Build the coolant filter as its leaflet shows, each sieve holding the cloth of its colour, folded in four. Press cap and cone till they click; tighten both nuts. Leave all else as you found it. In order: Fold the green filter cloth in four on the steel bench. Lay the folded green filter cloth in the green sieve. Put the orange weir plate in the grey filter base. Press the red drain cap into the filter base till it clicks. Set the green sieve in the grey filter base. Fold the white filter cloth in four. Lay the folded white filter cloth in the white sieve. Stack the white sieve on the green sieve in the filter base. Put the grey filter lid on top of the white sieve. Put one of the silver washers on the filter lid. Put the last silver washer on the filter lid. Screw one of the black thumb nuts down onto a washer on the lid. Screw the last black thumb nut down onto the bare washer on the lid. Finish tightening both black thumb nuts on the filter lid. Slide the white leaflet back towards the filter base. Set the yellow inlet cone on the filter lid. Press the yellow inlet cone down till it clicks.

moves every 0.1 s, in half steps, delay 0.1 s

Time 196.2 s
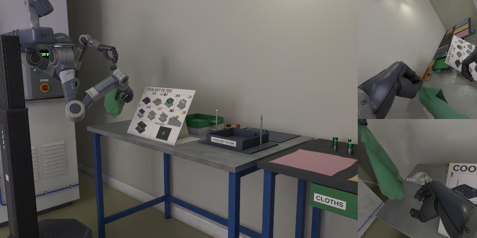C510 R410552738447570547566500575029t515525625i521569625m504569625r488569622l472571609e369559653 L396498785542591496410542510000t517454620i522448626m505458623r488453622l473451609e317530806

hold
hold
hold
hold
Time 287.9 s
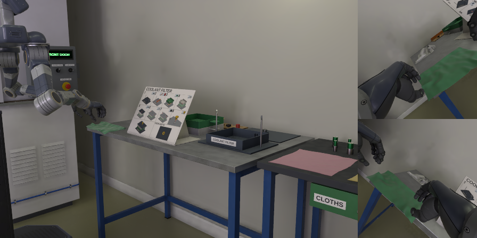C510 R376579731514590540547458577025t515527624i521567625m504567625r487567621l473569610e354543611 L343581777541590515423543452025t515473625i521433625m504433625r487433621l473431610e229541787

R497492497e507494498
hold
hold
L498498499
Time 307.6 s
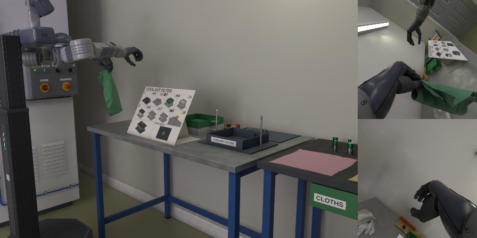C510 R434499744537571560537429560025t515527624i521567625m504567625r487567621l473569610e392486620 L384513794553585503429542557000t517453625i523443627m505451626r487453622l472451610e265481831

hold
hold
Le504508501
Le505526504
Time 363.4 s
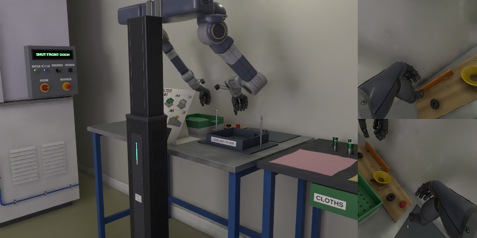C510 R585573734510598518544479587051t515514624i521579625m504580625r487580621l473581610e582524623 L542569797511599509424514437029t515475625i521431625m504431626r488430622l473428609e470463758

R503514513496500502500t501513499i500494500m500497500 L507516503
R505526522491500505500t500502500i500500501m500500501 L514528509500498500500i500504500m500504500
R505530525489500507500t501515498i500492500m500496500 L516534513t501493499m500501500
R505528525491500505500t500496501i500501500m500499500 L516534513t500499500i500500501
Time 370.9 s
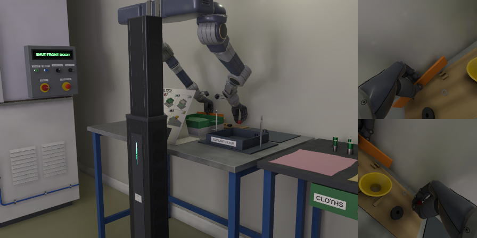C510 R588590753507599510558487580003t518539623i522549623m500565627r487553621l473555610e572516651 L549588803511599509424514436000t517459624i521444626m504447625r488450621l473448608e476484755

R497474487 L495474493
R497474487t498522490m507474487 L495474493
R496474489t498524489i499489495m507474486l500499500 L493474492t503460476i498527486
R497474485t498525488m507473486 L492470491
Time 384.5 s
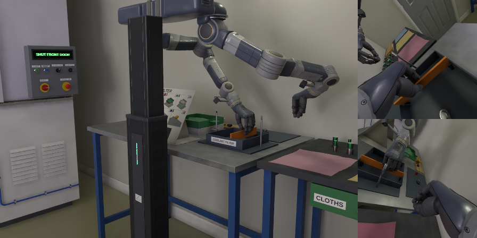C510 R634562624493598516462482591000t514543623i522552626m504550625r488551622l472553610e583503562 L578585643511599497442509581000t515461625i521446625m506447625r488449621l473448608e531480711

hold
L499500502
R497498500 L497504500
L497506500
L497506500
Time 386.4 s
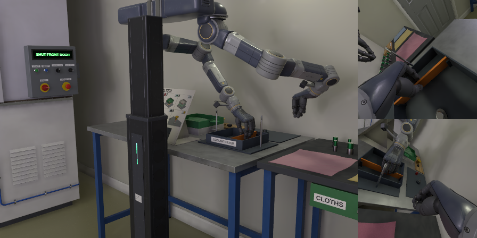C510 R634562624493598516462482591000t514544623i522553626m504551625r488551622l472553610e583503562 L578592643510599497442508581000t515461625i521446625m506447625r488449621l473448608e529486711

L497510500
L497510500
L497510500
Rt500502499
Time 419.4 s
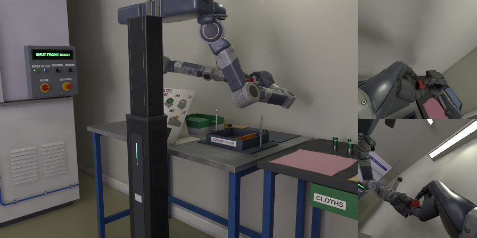C510 R594525685447513583494401511009t515530624i516564625m506544565r490541558l479541553e567535595 L591525689550524417414500448013t515473624i515434625m507455563r490458556l478458551e473504749

Lt500508500i500491500m500500506r500501504l500502504
Lm500500506l500501503
Rr500501499 Li500497500m500500506r500501506l501501505
Lm500500505l501501504
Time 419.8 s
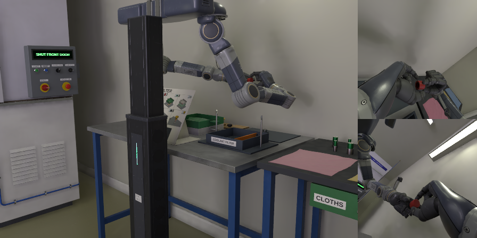C510 R594525685447513583494401511010t516530624i516563625m506545563r490541557l478542551e567535595 L591525689550524417414500448025t515481624i515425625m507456569r490459560l478460555e473504749

Lm500501504r500500504l501501504
Lm500500503r500500502
Lr500500502
Ll500500501
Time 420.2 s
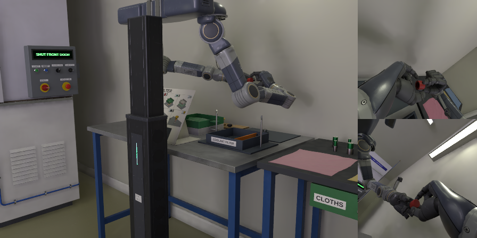C510 R594525685447513583493401511010t516530624i516563625m506545563r490542556l478542551e567535595 L591525689550524417414500448026t515481624i515425625m507456574r490460566l479461559e473504749

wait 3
L497500497
hold
hold
L498498499
hold
L497498500
L492496507
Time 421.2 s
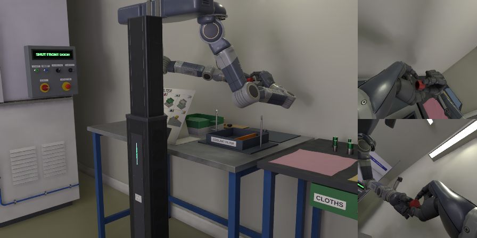C510 R594525685447513583494401511010t516530624i516563625m506545563r490542556l478542551e567535595 L591525689550524417414500448026t515481624i515425625m507456574r490460566l478461560e473504749

L487494516
L485494519
L484492520
L475488537
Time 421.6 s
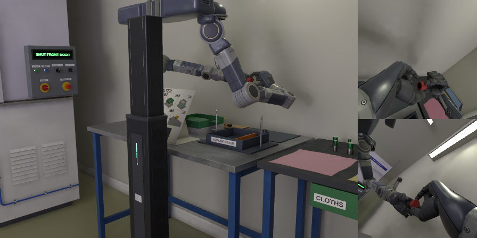C510 R594525685447513583494401511010t516530624i516563625m506545563r490542556l478542551e567535595 L590524692550524417414500448026t515481624i515425625m507456574r490460566l478461560e471501751

L465482556
L458480564e458442523
L459480560
L474488535
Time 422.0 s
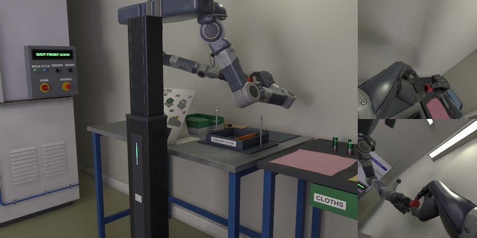C510 R594525685447513583494401511010t516530624i516563625m506545563r490542556l478542551e567535595 L583521703550524417414500448026t515481624i515425625m507456574r490460566l478461560e463491755

L491496511
hold
hold
hold
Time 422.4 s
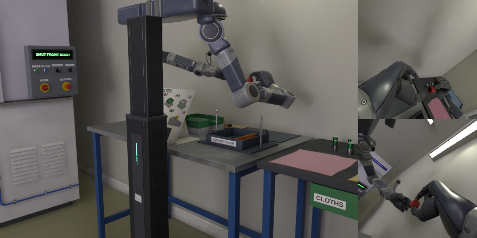C510 R594525685447513583493401511010t516530624i516563625m506545563r490542556l478542551e567535595 L580519708550524417414500448026t515481624i515425625m507456574r490460566l478461560e460487756

hold
R492506494487506500500 L492506501510508498500
R487514487476514498500 L486514504521516494500
R486516486471518497500 L486518504525520492500
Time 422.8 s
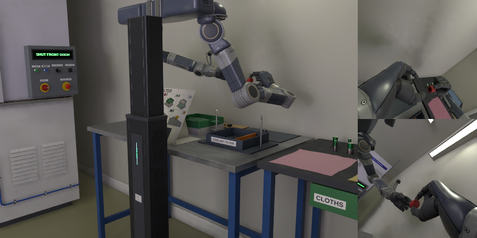C510 R593526685448516584494401516010t516530624i516563625m506545563r490542556l478542551e565536593 L580520708548526416413502451026t515481624i515425625m507456574r490460566l478461560e461486757

R486518486468518498500 L487518503523520493500
R487518487468516498500 L487518503523520493500
R488518490470516499500 L488518506523520493500
R486518489470516499500e450510495 L489518504523518493500
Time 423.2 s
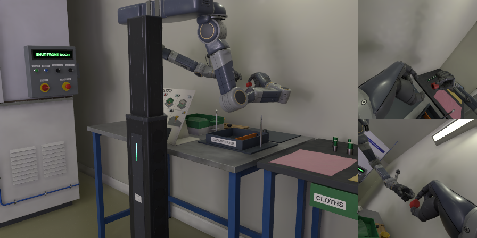C510 R591530682460537584496408538010t516530624i516563625m506545563r490542556l478542551e553540589 L577525709537539416407515466026t515481624i515425625m507456574r490460566l478461560e463480758

R486516489470516499500 L487516503525518492500
R486516489470516496500e445512523 L486516501523520493500
R485516490470518496500e439514546 L487518503523520493500
R486518491470518499500e441512560 L487518503523520493500
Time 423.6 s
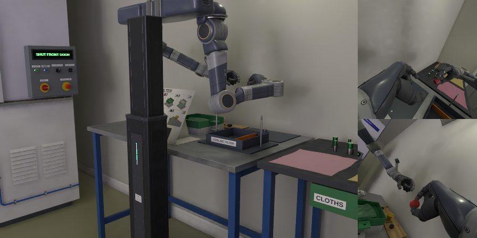C510 R589535680471556578501419559010t516530624i516563625m506545563r490542556l478542551e540543591 L574529711528552419405524483026t515481624i515425625m507456574r490460566l478461560e466477758

R488518490470516499500e447508568 L486518504523518493500
R488518490468516498500e454502566 L487518503522518492500
R486520491468516498500e459496554 L487518503523520493500
R488520490468516498500e466494539 L487516500523520493500
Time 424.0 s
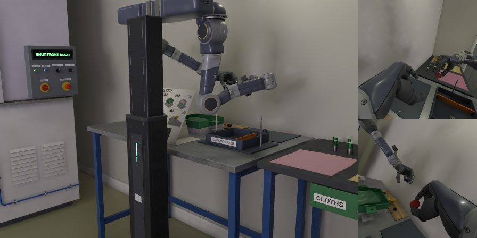C510 R587540678481572566510434575010t516530624i516563625m506545563r490542556l478542551e527544607 L571534712520565426405531502026t515481624i515425625m507456574r490460566l478461560e469475758

R488520490468516498500e469494526 L487516500525518492500
R486520489468516498500 L487518500525518492500
R486522489470516499500 L487518500523520493500
R477534481473516499500 L486518501523520493500
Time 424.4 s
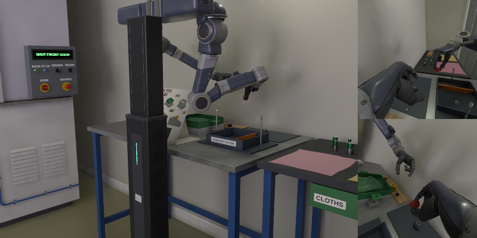C510 R585545676490586549519453586010t516530624i516563625m506545563r490542556l478542551e519543615 L568539713514576437409535522026t515481624i515425625m507456574r490460566l478461560e471473758

R466546472476514498500 L486518501523520493500
R460552470476512498500 L484518500525520492500
R460552470476512498500 L484520500526520493500
R458554469476512498500 L487520500526520493500
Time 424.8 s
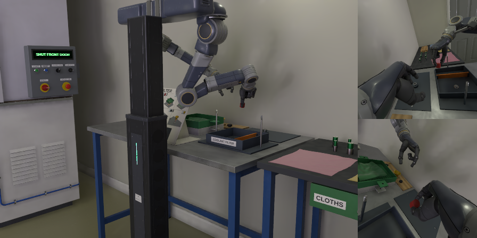C510 R579555670495594533529470591010t516530624i516563625m506545563r490542556l478542551e504536625 L565544714510586450416534542026t515481624i515425625m507456574r490460566l478461560e474470757

R461554468476512498500e431450521 L488518498525520492500
R461554468476512498500e438448516 L486520499523520493500
R461554468476512498500e443448513 L484520500525520495500
R461554468476512498500e448444520 L487520500525520492500
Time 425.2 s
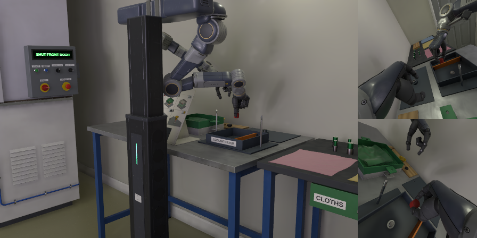C510 R569569662499599513539488591010t516530624i516563625m506545563r490542556l478542551e485522630 L562549716508594468427527562026t515481624i515425625m507456574r490460566l478461560e476467757

R463552470477512500500e459442531 L487518500523518493500
R477548481486508499500e480464522 L488514498519514495500
R492546494e499494507 L493508499513510497500
R500544497 L495506496508508496500
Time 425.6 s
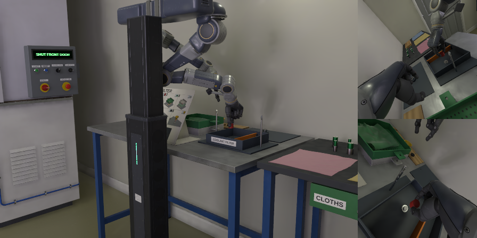C510 R563580657500600500545500589010t516530624i516563625m506545563r490542556l478542551e480514634 L559553717510598482436520574026t515481624i515425625m507456574r490460566l478461560e478465757

R501540498 L497506497508506496500
R501524498 L497504497
hold
hold
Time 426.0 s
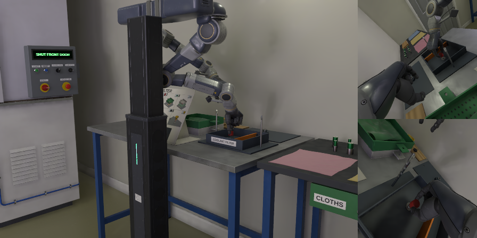C510 R563587657500600500545500589010t516530624i516563625m506545563r490542556l478542551e481516633 L559554717511598486439518577026t515481624i515425625m507456574r490460566l478461560e478465756

hold
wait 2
L501498496
hold
L501498496
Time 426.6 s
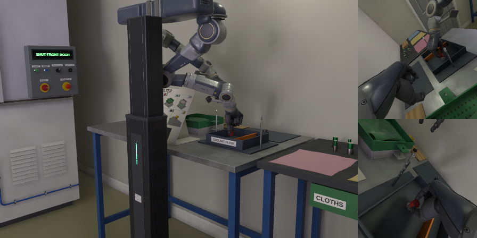C510 R563587657500600500545500589010t516530624i516563625m506545563r490542556l478542551e481516633 L559554717511598486439518577026t515481624i515425625m507456574r490460566l478461560e478465756

hold
hold
R501504496503500500500
R501510496506500499500
R501512496507500501500
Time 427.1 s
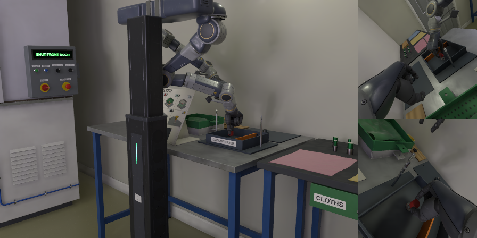C510 R563588657500600501545499589010t516530624i516563625m506545563r490542556l478542551e481517633 L559554717511598486439518577026t515481624i515425625m507456574r490460566l478461560e478465756

R502512494507500501500
R501512496507500501500
R499510494506500499500
R500506497
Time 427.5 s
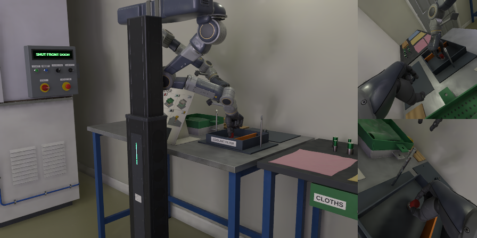C510 R564591657500600507545494589010t516530624i516563625m506545563r490542556l478542551e482519631 L559554716511598486439518577026t515481624i515425625m507456574r490460566l478461560e478465756

hold
hold
hold
R497500497
R497502497
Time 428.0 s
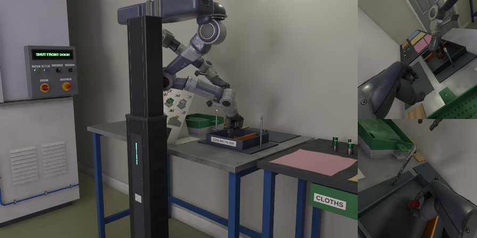C510 R564591657500600507545493589010t516530624i516563625m506545563r490542556l478542551e482519631 L559554716511598486439518577026t515481624i515425625m507456574r490460566l478461560e478465756

R497502497
R497504497
R498504499
R500504497e505502507
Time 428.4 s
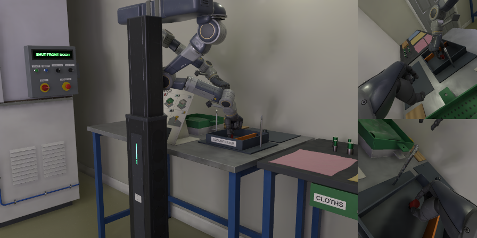C510 R563592657500600507545494589010t516530624i516563625m506545563r490542556l478542551e482519631 L559554716511598486439518577026t515481624i515425625m507456574r490460566l478461560e478465756

hold
R498502499
R500502497
hold
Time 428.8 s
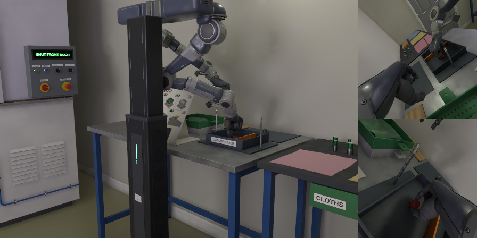C510 R563593657500600507545494589010t516530624i516563625m506545563r490542556l478542551e482519631 L559554717511598486439518577026t515481624i515425625m507456574r490460566l478461560e478465756

hold
hold
R500502500
hold
R500502497
